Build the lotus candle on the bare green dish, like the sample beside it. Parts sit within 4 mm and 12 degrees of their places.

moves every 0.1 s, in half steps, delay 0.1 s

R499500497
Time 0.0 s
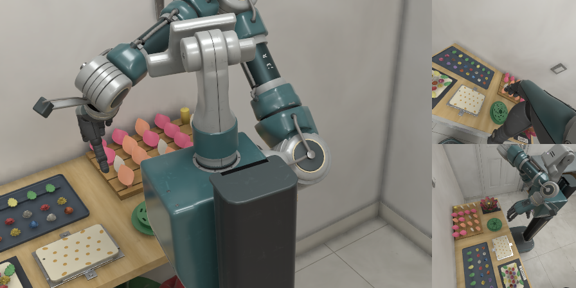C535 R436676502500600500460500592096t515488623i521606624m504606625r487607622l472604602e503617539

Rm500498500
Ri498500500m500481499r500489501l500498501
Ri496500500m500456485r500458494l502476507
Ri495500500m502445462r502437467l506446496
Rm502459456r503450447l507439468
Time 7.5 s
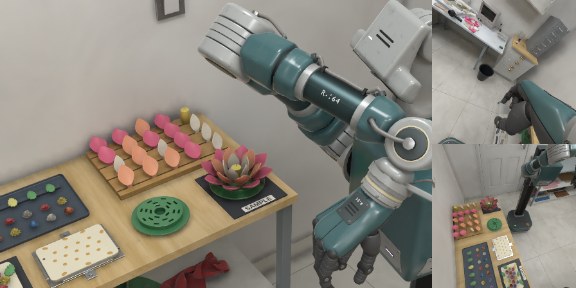C535 R539671408500600500407500463019t515523625i516570626m506543574r490540566l478539560e506610477

hold
R500500500
R497498501499498497500
R493496501498498495500
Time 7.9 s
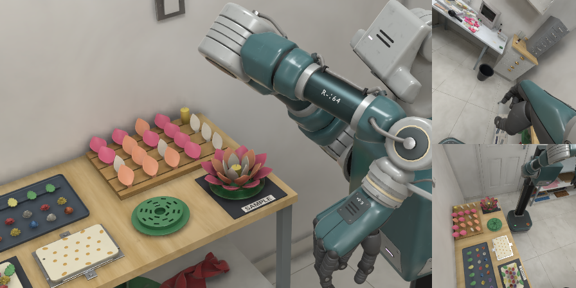C535 R539671408500600500407500463019t515523625i516570626m506543574r490540566l478539560e505611477

R488492501498496495500
R484490502496494494500
R477490503495494491500
R472488505494494489500
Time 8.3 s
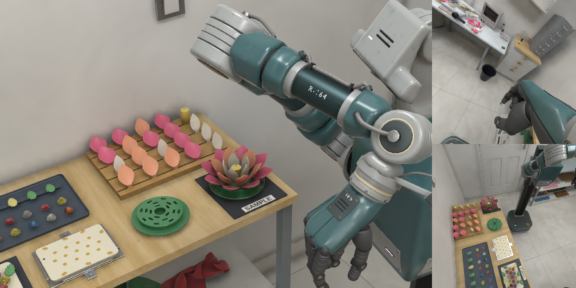C535 R536669408505600497409503460019t515523625i516570626m506543574r490540566l478539560e500613482

R466488507492492488500e466522548
R461488509491492490500e464524556
R456488511490490489500e459534558
R450488513488490488500e457542564
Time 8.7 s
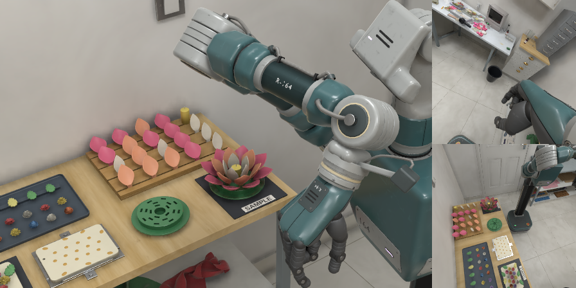C535 R528666410514599492412509454019t515523625i516570626m506543574r490540566l478539560e492619493

R442492518488490488500e460548572
R438494523485492489500e464554578
R433498527484492491500e467558584
R429502532484492493500e474562589
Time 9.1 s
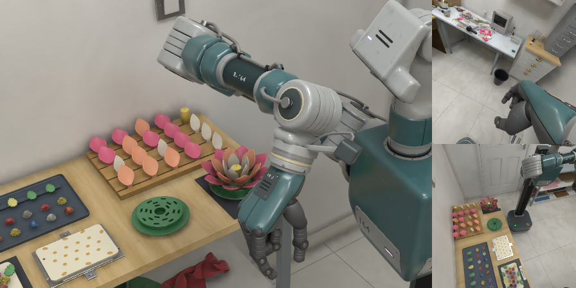C535 R514665414523596483416511447019t515523625i516570626m506543574r490540566l478539560e484630510

R424506539483494495500
R421512546484494497500
R419520554483496499500
R419526560483498504500
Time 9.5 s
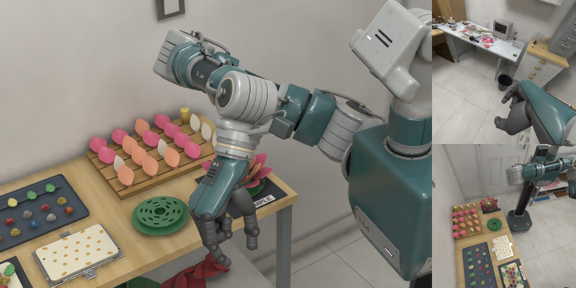C535 R497667423528592473419507442019t515523625i516570626m506543574r490540566l478539560e482646531

R420530567484500506500
R423536575488502508500
R426542583491504511500
R432546590492506514500
